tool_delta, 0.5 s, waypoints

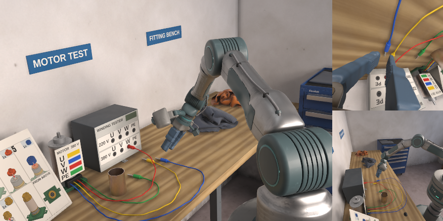R -41 613 1282, -55 83 1, -52 -33 -79, 21. Camera 1498, -2 33 94, 100 6 0

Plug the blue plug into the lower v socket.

R525499546501500501500
